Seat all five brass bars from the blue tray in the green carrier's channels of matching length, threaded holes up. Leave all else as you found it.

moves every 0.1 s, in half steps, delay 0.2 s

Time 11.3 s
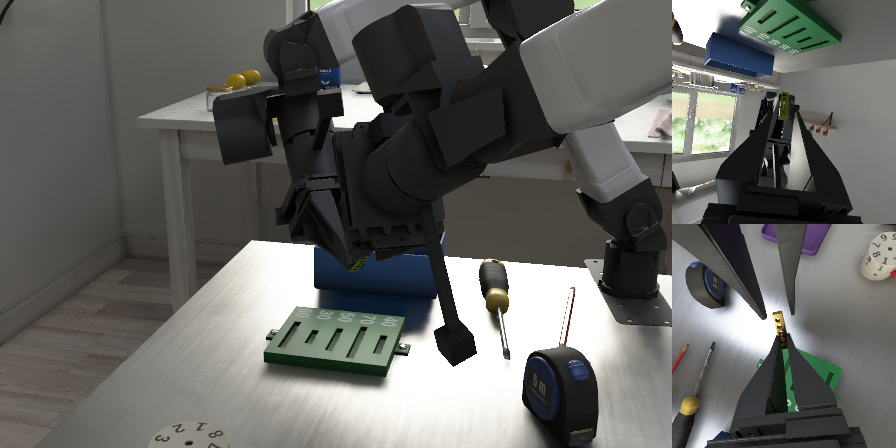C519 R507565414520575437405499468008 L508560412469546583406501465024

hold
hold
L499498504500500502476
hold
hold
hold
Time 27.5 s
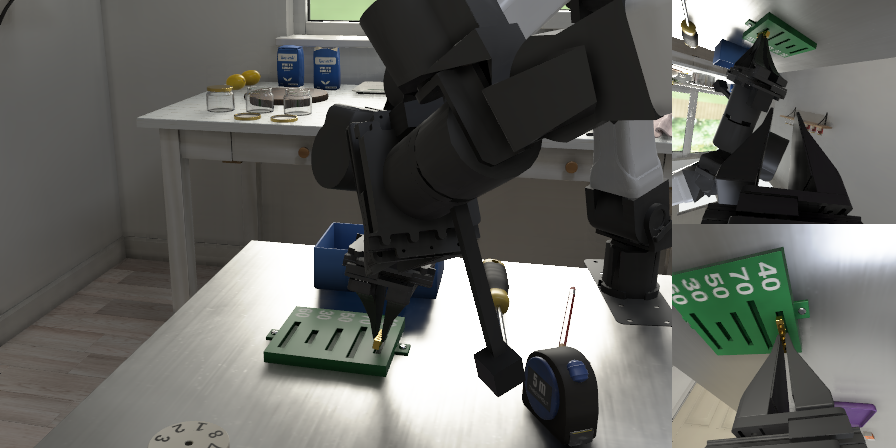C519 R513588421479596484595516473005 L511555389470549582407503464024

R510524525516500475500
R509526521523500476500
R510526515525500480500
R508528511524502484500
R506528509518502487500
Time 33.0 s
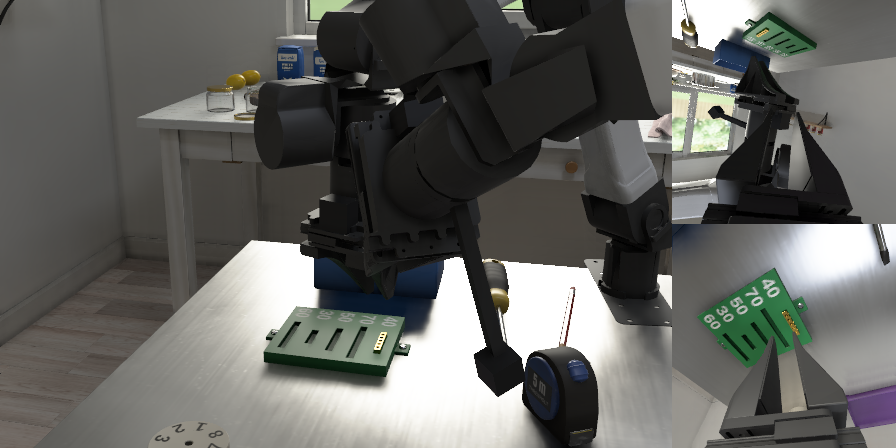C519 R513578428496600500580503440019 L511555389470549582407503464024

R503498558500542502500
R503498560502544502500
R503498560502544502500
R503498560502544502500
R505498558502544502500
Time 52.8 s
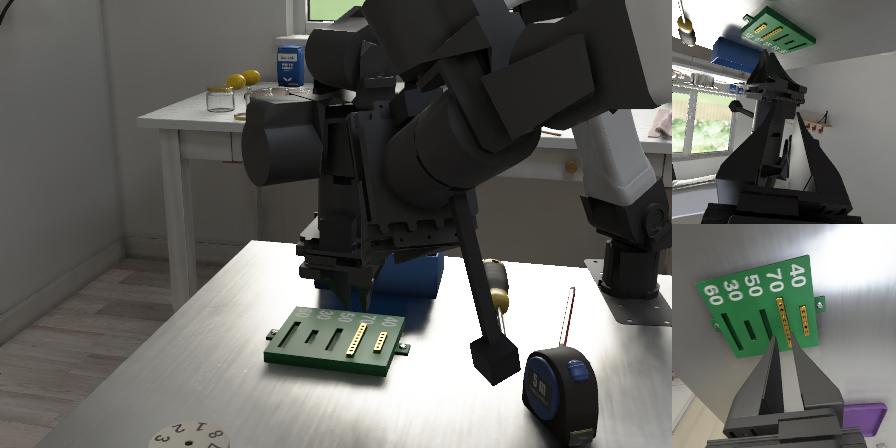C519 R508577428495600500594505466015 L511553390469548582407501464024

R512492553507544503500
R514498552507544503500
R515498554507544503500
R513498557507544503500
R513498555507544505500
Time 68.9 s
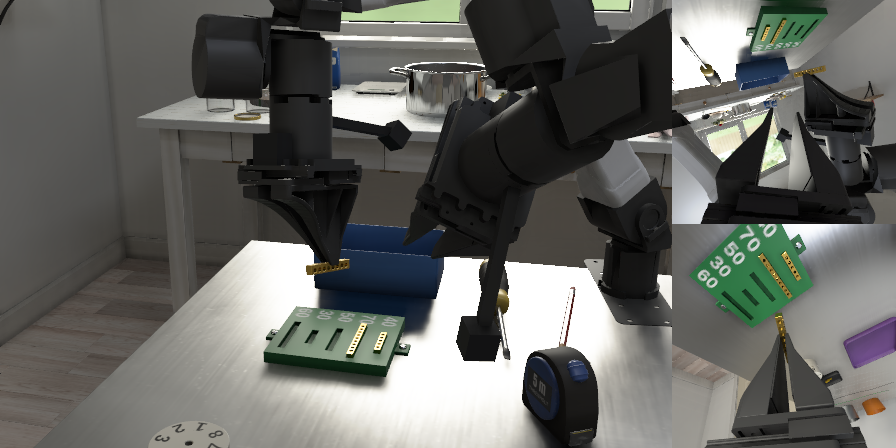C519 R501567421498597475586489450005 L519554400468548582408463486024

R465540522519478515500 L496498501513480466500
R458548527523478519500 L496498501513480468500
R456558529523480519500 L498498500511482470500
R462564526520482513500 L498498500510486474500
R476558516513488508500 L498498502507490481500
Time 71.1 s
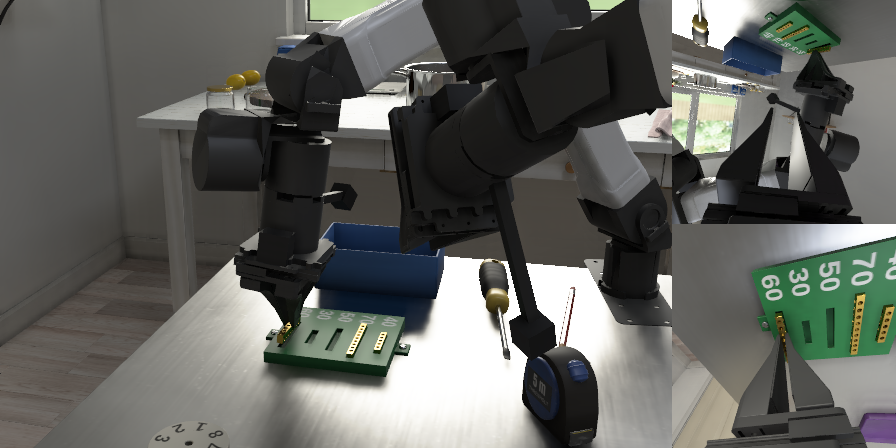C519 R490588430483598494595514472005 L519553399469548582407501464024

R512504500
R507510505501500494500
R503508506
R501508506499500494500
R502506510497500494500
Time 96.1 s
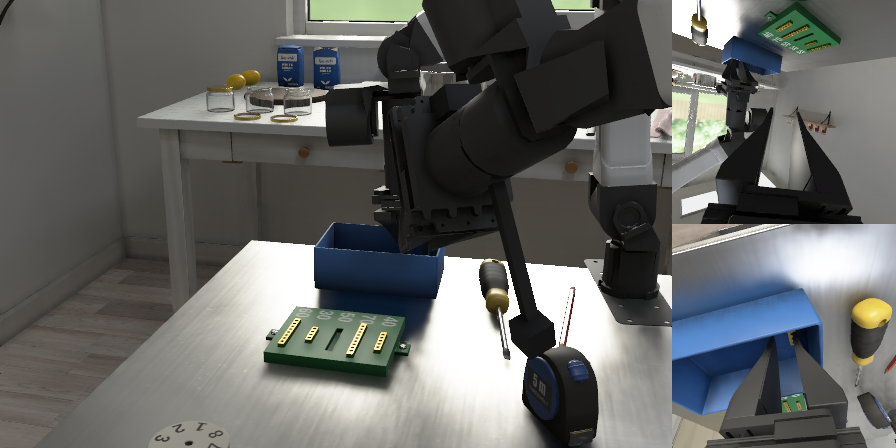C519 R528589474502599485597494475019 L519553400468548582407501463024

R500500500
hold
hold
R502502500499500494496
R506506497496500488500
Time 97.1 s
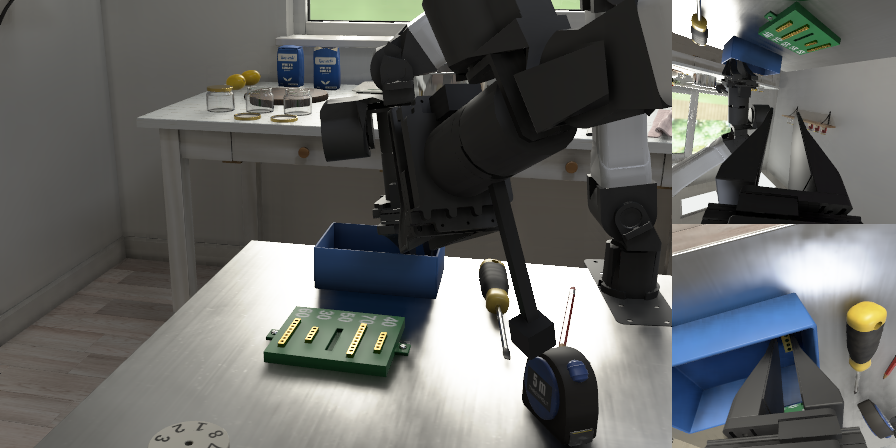C519 R530592474510598484596486475015 L519553400468548582407501463024

R504508499500500498500
R504508499500500498485
hold
hold
hold
hold
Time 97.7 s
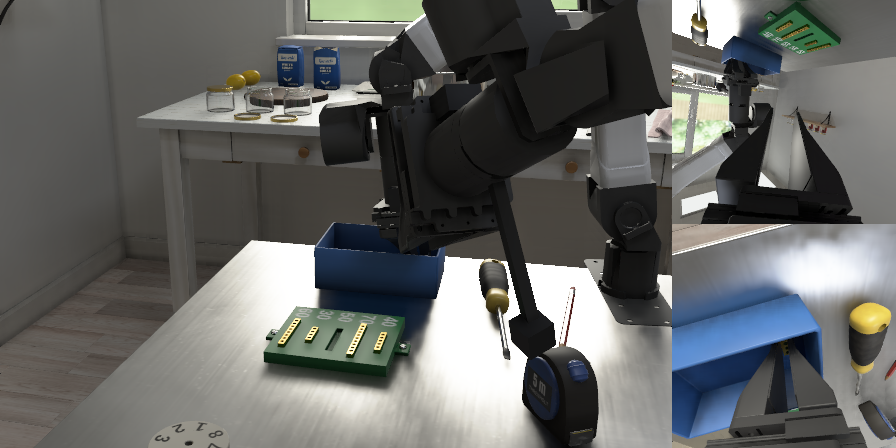C519 R530592474510598484596486475008 L519553400468548582407501463024

hold
R502488500500504500500
R498468500500512500500
R496440499502520500500
R494422499502526500500
R496418501502526500500
R498432500502528498500
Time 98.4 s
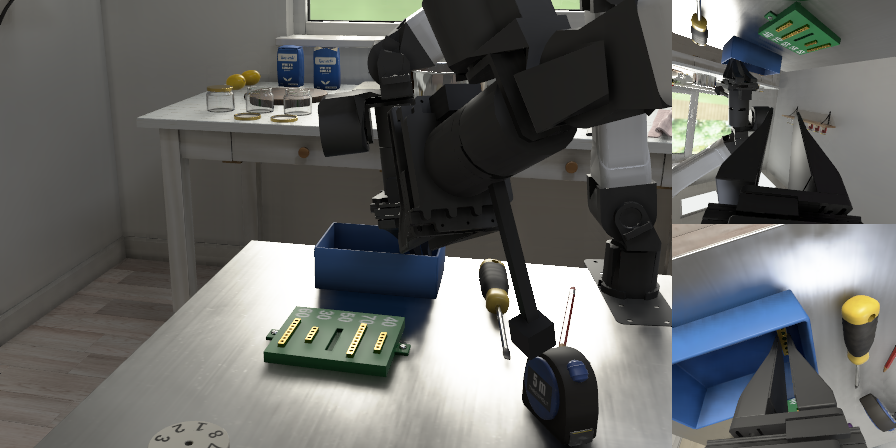C519 R530584474510598484592485465008 L519553400468548582407501463024

R500458500505552491500
R500480502508580487500
R498494500509606482500
R500498500509616480500
R500498500511620480500
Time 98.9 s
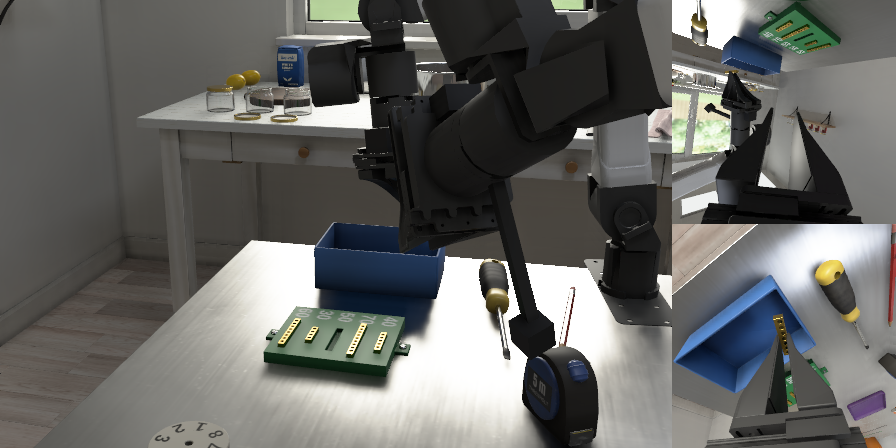C519 R529575474509598484562482424008 L519553400468548582407501463024

R500498502511620480500
R500500502511622480500
R500500502511618480500
R498500502509604482500
R495500497506584485500
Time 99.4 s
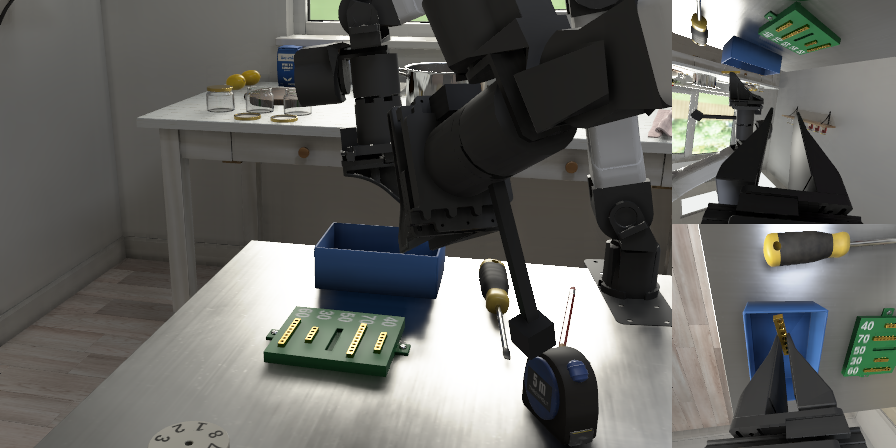C519 R530574474508598484469487406008 L519553400468548582407501463024

R490500473496556488500
R479496445487534494500
R469492418479526493500
R461488397474526492500
R454486388474528490500
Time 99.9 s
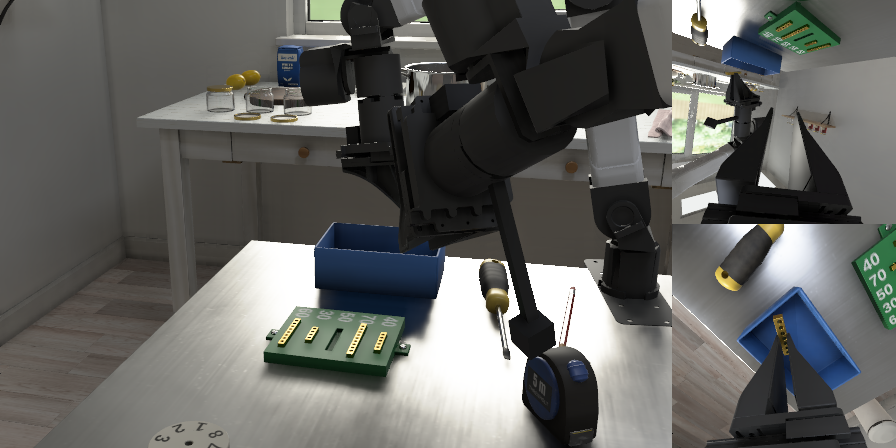C519 R527574468508597478431489428008 L519553400468548582407501463024

R454484386474528488500
R454484388473526484500
R456484390473526480500 L498500500
R458484391474524476500 L488500504500500500500
R460482389476524474500 L477502510
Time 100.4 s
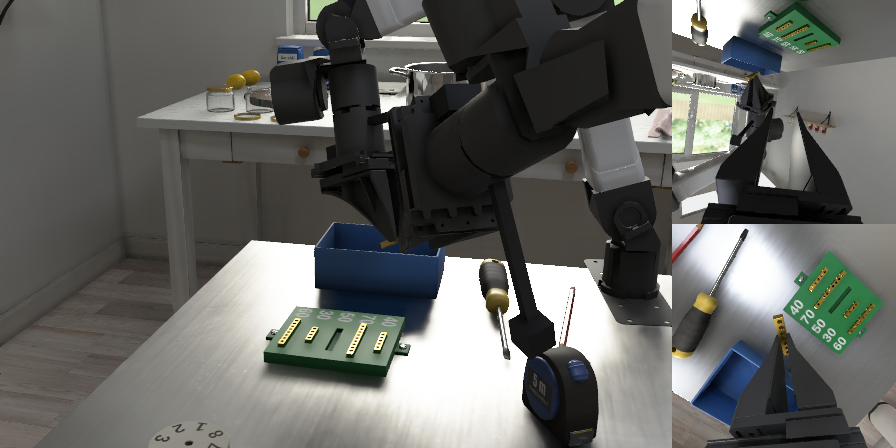C519 R516571440511588454415484450008 L518553400468548582407501463024

R460480391478522473500 L462506518500500502500
R465478394477520471500 L453510526
R477476417484512478500 L461514533
R491474443490506487500 L475514534502500500500
R501476465 L486512525
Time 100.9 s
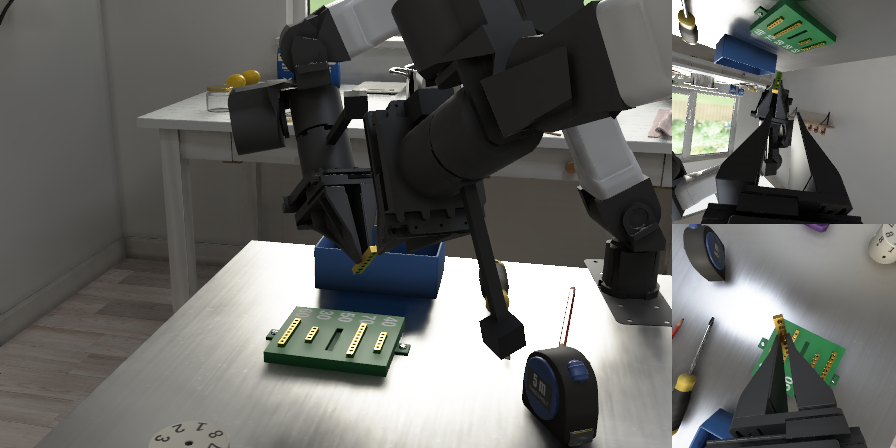C519 R508566416519576438406496467008 L511556404468548582407501463024

R503482481498502498500 L491506518
R505488491
R503488495
hold
hold
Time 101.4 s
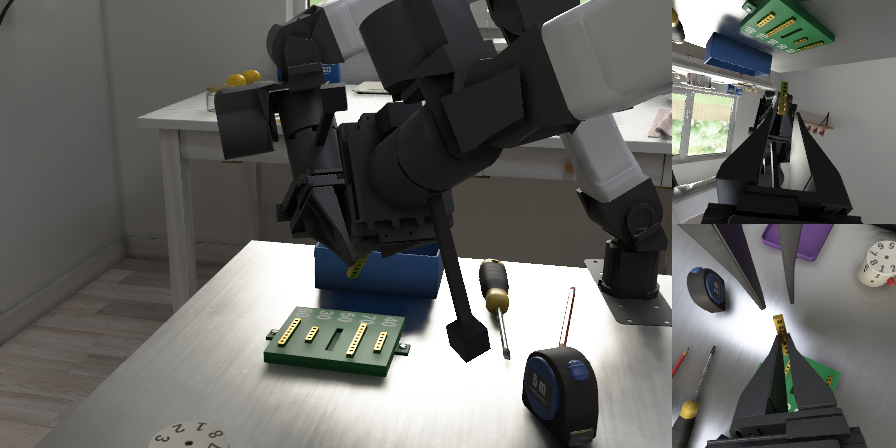C519 R508563412519575436405497468008 L509558407468548582407501463024

L497500509
L496502513
L495502517
L495502519502502502500
L495500519
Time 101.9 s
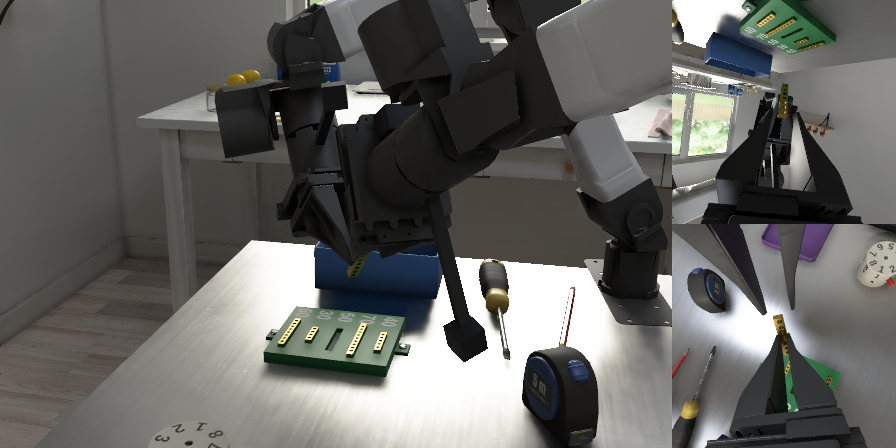C519 R508564412519575436405497468008 L509558409468548582407501463024

L494500515
hold
hold
hold
L499498504502500502476
hold
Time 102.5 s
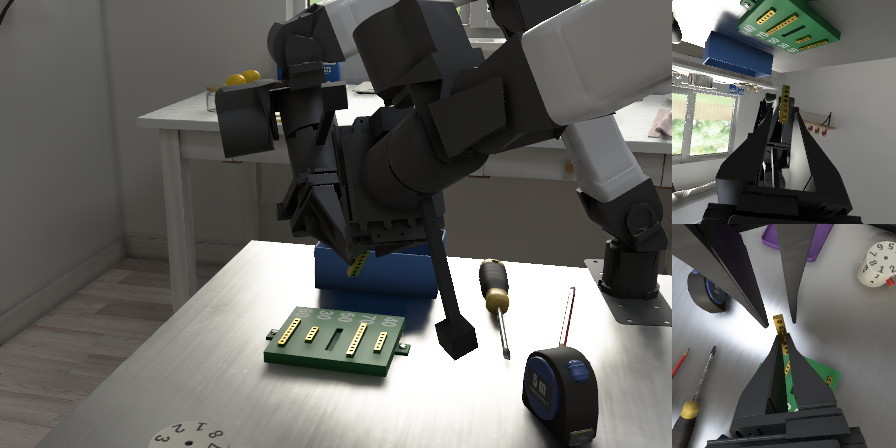C519 R508564412519575436405497468008 L508559411469547583407501464024

hold
L498502502500498500500
R503492495498500500522
hold
R504490497
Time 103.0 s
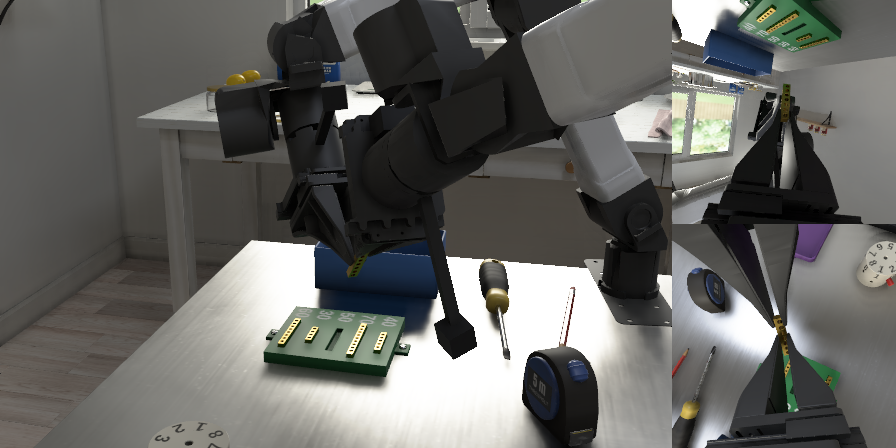C519 R508564411519575436405497468019 L508559411469547583407501464008

hold
R506492497502502500500 L498500502506492485500
R511496502508510497500 L500500502516476459500
R511496508515516494500 L500500502526462433500
R511496508517518493500 L498496500530454420500
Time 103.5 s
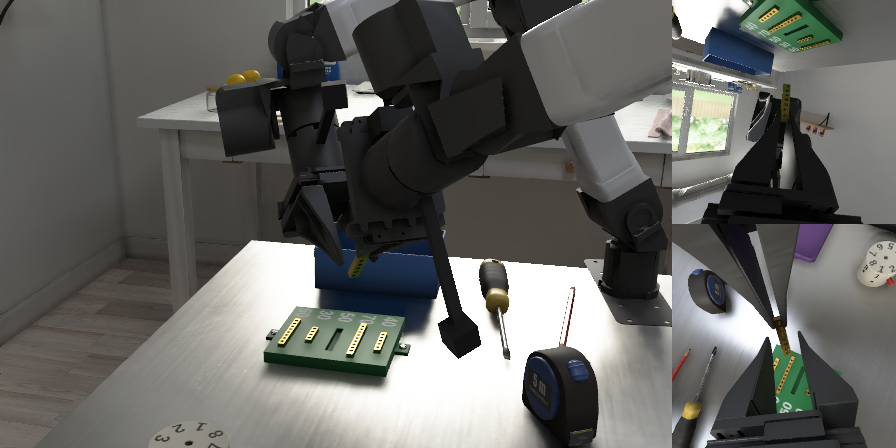C519 R509563412518576438404500472030 L509559411469547583412519456008

R505492505517518493500 L494494501533450416500
R507494505517518493500 L496492503535450413500
R507494503517518493500 L496494503537450413500
R507492503517518493500 L498500502535450411500
R504490499515518494500 L500504500532454418500
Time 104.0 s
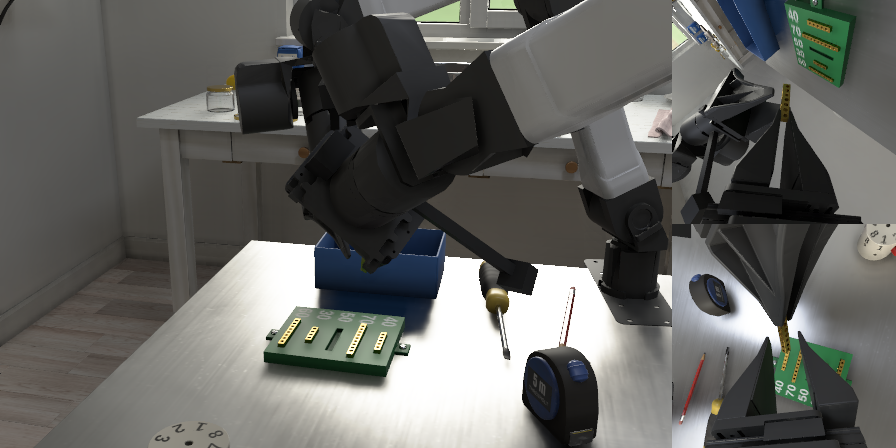C519 R510562413514583447401508487030 L508558411468546583469577445008

R502488498515518494500 L500504500527462429500
R502490498512514496500 L500502500518474450500
R500492498508508499500 L498500500510486474500
hold
L500502500
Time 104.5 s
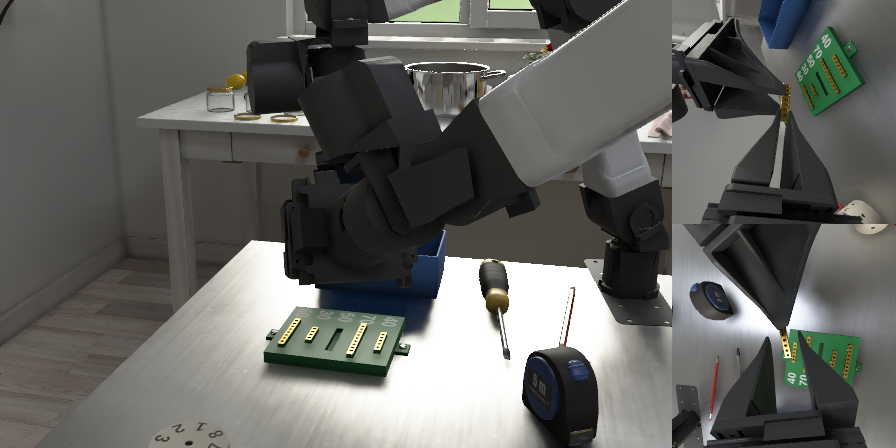C519 R510561413512587453401513498030 L508558411468547583517588456008

hold
R502494500500500502470
hold
hold
hold
hold
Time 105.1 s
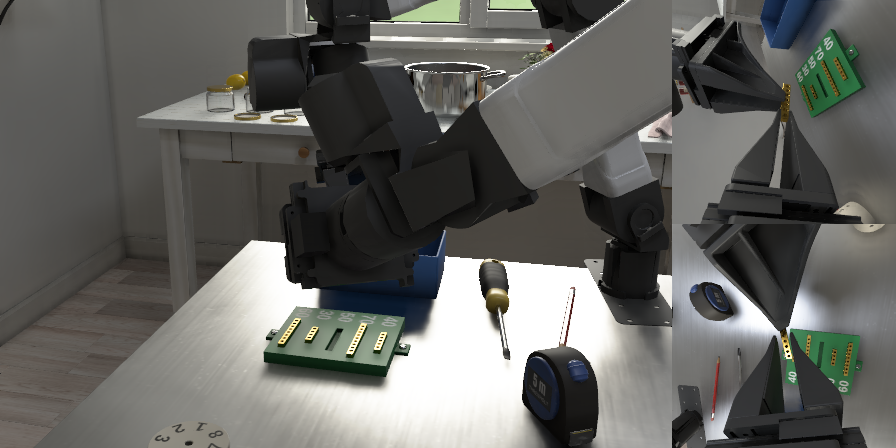C519 R510560413512587453401513499006 L508558411468547583517589457008

hold
L500502498500500500516
hold
L500502500
hold
R503498504502498502500 L499496492
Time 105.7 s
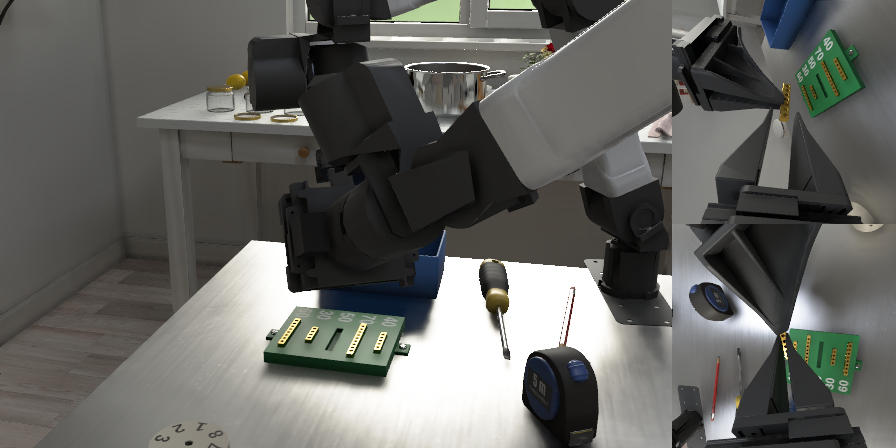C519 R510560413512587453401513499005 L509558411469547583517588457024

R503502508505496505500 L503488479
R506506511510492513500 L514480463499502504500
R505508519515488518500 L526472447496506511500
R502510528520486521500 L534476446493512519500
R501512530522486523500 L538488460490516526500
R503512530522486523500 L537500476487520530500
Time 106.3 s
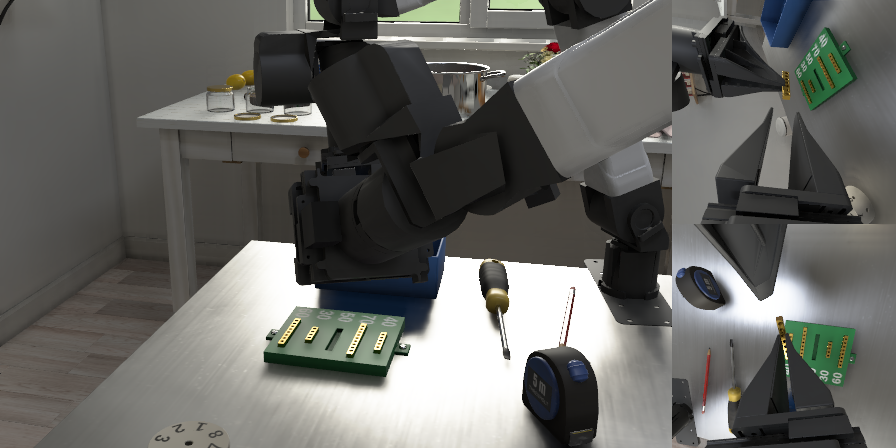C519 R510562417506592462400504493005 L512554403468546583510588454024

R502510526518488522500 L524502484485520535500
R499506518512472522500 L515498490486520537500
R499504508508442523500 L509498494487520534500
R502500500506412527500 L506496497487520534500
R498498500505396530500 L502494502487520534500
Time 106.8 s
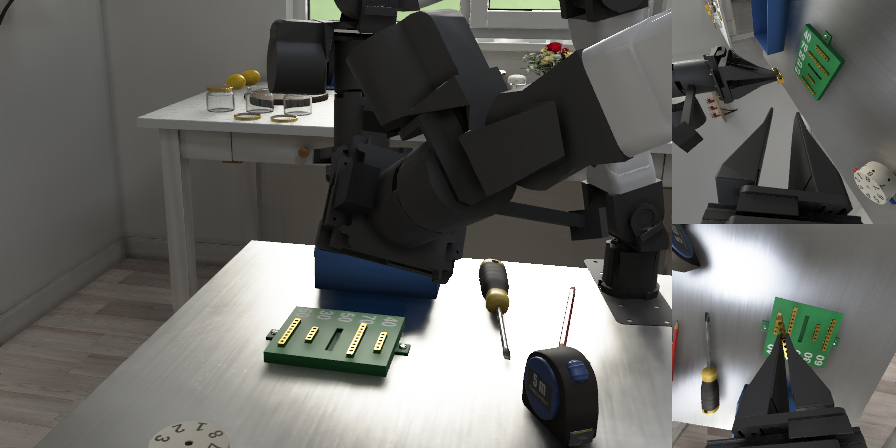C519 R511565422496596474405488471005 L517554399469547583479581446024

R498498500505388532500 L502492502488520536500
R498500500507384531500 L502490502488520536500
R500500498507384531500 L502492500488520536500
R500500498507386531500 L502494502488518536500
R500500500507386531500 L502494502488518536500
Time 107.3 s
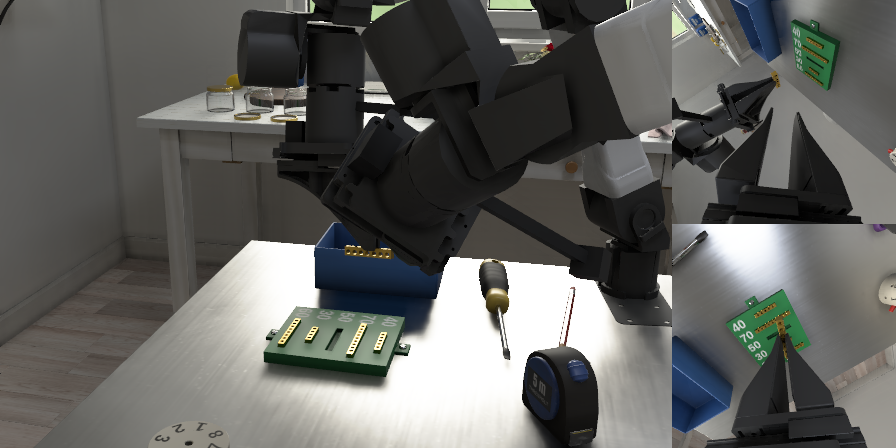C519 R510564422495596474468474409005 L518553399469547583449565444024

R498502500507386529500 L502494502487520534500
R498502500507384529500 L500492502487520534500
R500502500507384531500 L500492500488520536500
R500500500505392530500 L502494502488520536500
R500498500504410526500 L502494502488520536500
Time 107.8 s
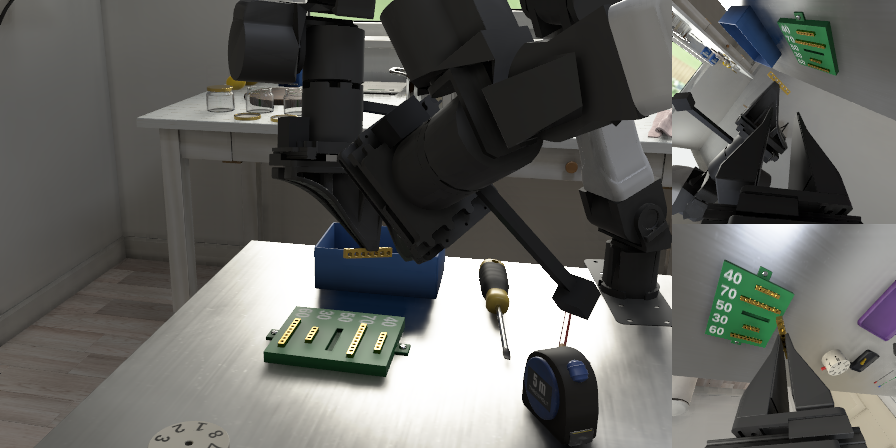C519 R510565422495596474560482422005 L518553400469548582426542448024

R494506503507434519500 L502496500487520534500
R487522506510458515500 L504498499487520534500
R475540510514474514500 L504498499487518532500
R466552514519480517500 L504500499488516528500
R464564514521480517500 L504502497491512522500
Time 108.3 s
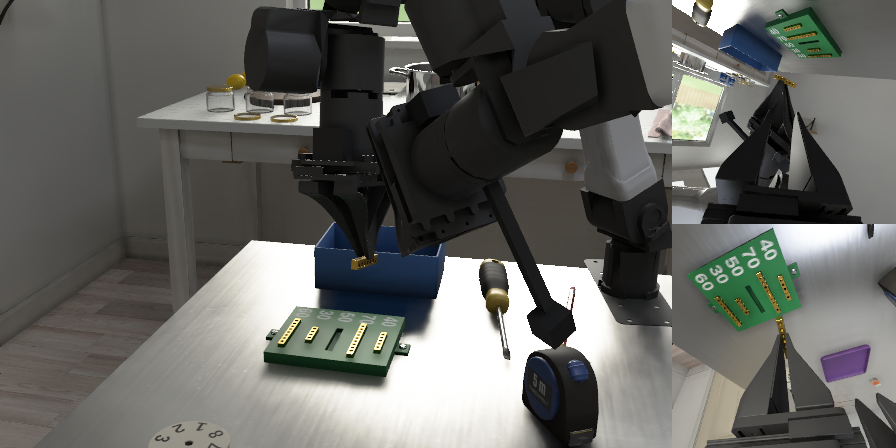C519 R507570423492598479592499462005 L519553400469548582409511459024

R468570513521480515500 L504502497494508515500
R477568510516486512500 L504502497495506509500
R487554506511492506500
R494536501
R498524500
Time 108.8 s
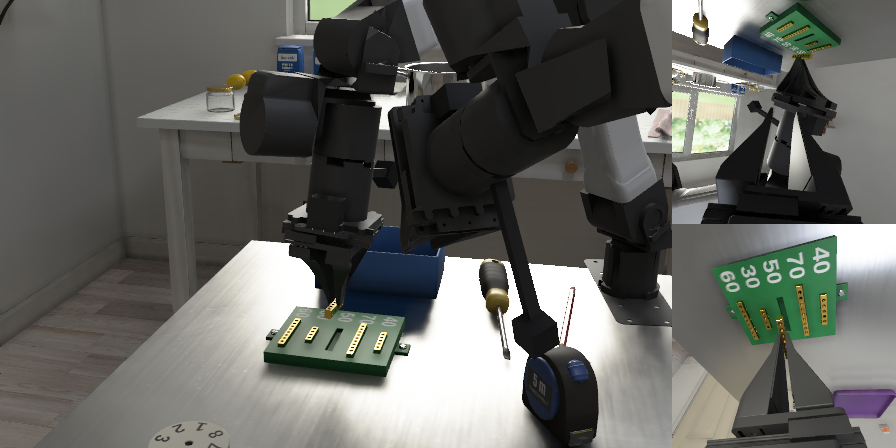C519 R501583425484598490595512473005 L519553399469548582407502464024

R500516500
hold
hold
hold
R501512504498500500500
R499516506
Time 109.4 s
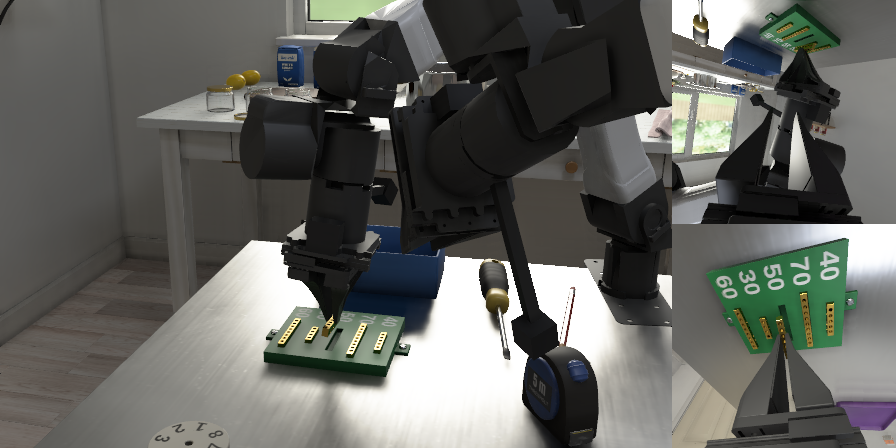C519 R501585425484598490595513472005 L519553399469548582407502464024

R501520504
R498516502498500500500
hold
R502506498
R508504497498498502500
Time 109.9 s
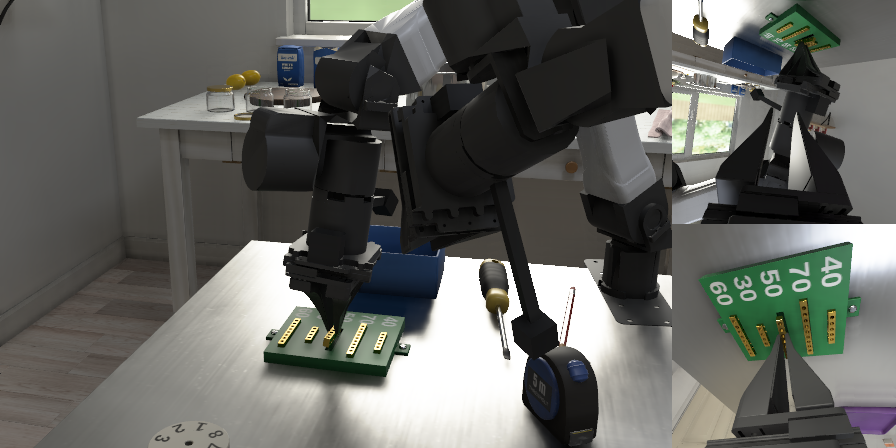C519 R501588426484598489595512472005 L519553399469548582407502464024

R513504494
R517506495
R518506497
R511508502499500496500
R505508507501502494500
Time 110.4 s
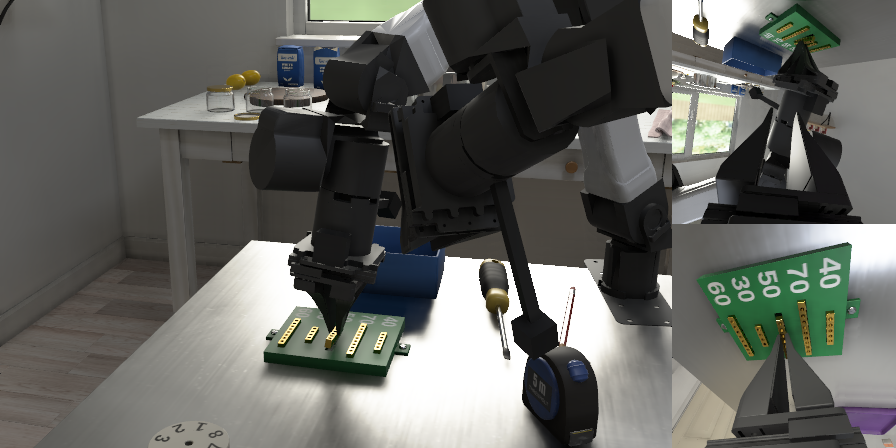C519 R502588425481598488595515473005 L519553399469548582407502464024

R503508508
R503506508501500494500
R504506512499500492500
R505504517499500492500
R505504521500500490500
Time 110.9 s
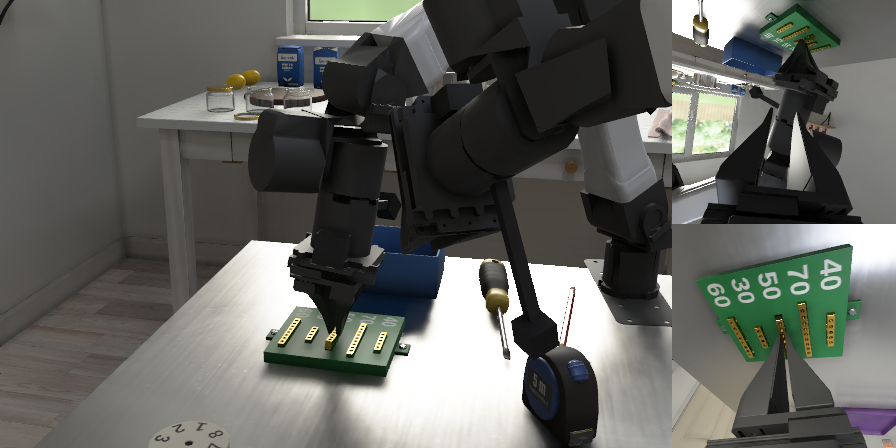C519 R502589426484598487595512473005 L519553399469548582407502464024

R508506523504500489500
R505508519508500489500
R504510515514500486500
R504512512518500483500
R504514510520500485500
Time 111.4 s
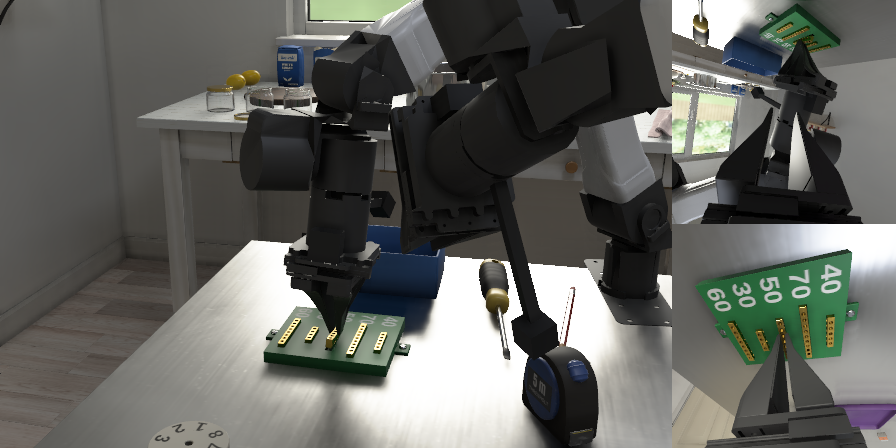C519 R502589427491599488596506474005 L519553399469548582407502464024

R501516508518502489500
R501516504515502494500
R498516502
R498516498
R498514498504500497500
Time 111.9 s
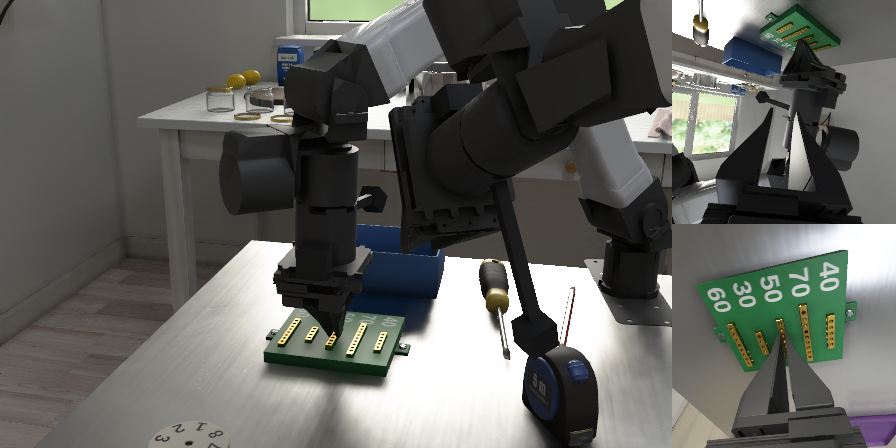C519 R502590426496600497596503474005 L519553399469548582407502464024

R498514498
hold
hold
R500512500502500500514
R502508502
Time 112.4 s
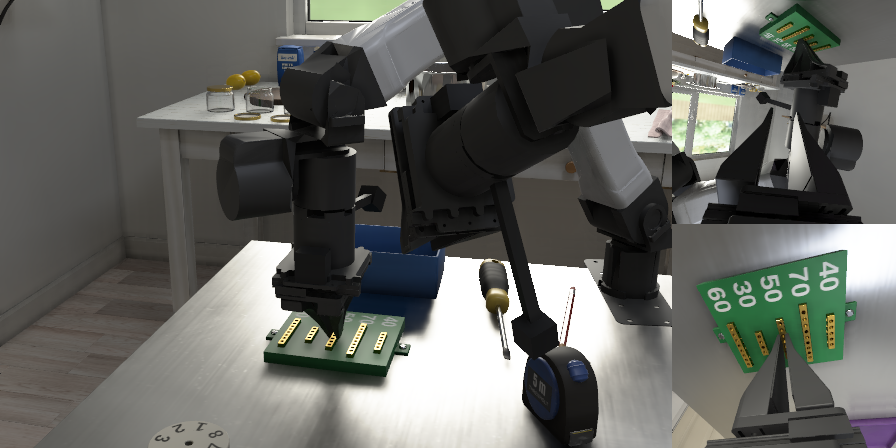C519 R502590426497600497597503474005 L519553399469548582407502464024

hold
R502504500
R500488498
R500468498500500502500
R500448498
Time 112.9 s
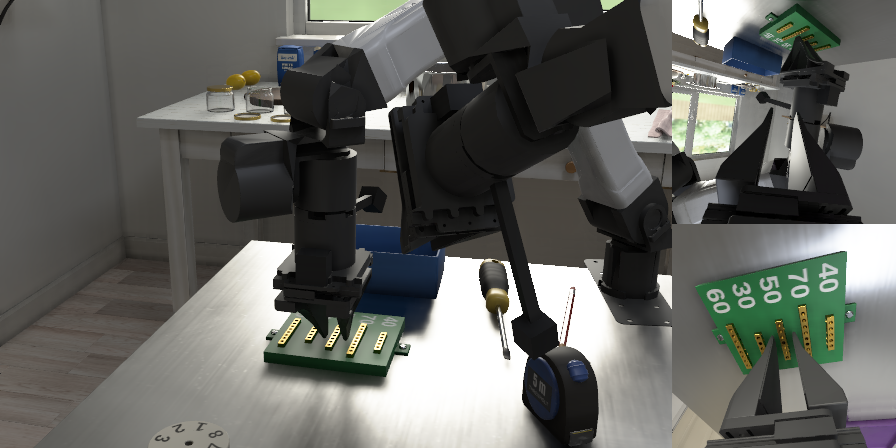C519 R502589426497600498597502474019 L519553399469548582407502464024

R504432499
R513420506
R524414512
R533422515
R533434515
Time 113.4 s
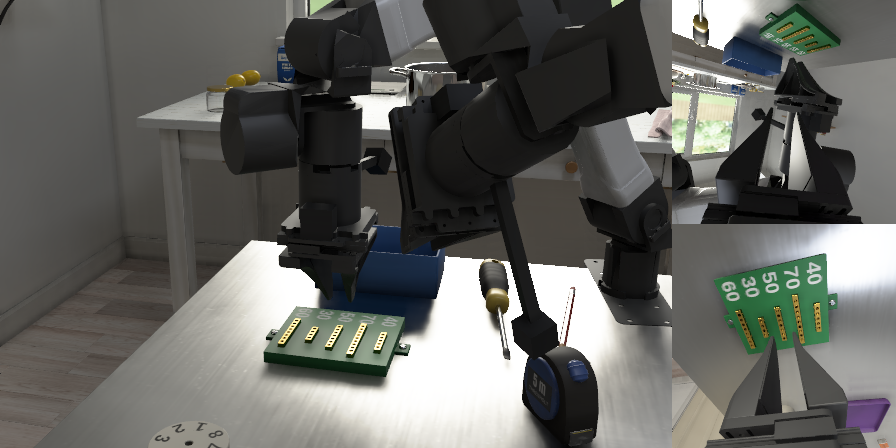C519 R506574428497600498597503474019 L519553399469548582407502464024

R524452512
R516466510
R509480505
hold
hold
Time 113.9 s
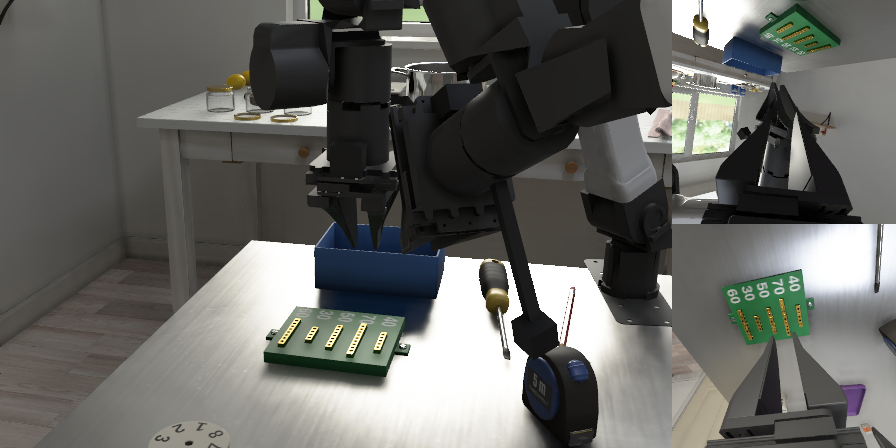C519 R510566430497600498597503474019 L519553399469548582407502464024

hold
hold
hold
hold
hold
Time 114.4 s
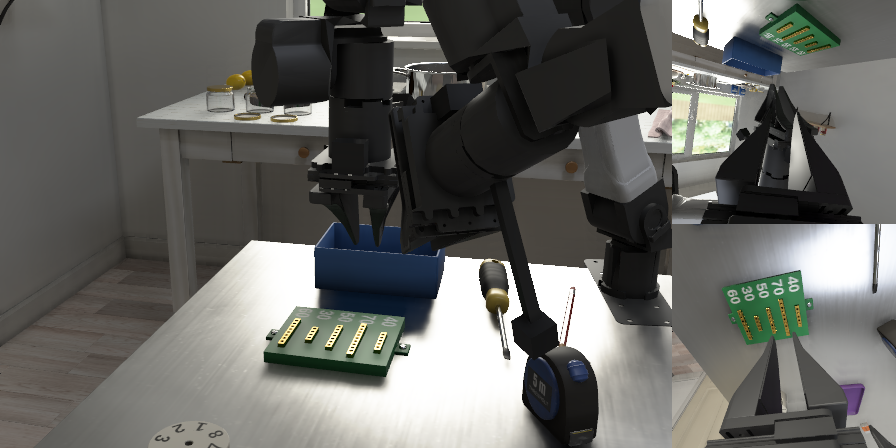C519 R510566430497600498597503474019 L519553399469548582407502464024

hold
hold
hold
hold
hold
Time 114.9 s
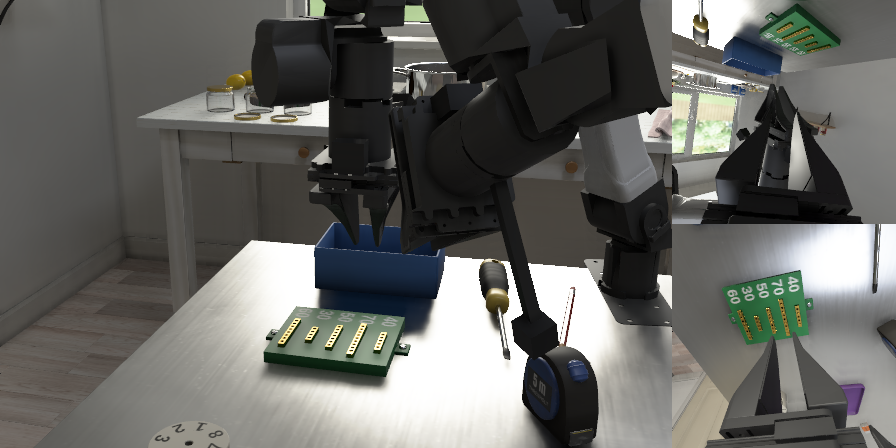C519 R510566430497600498597503474019 L519553399469548582407502464024

done
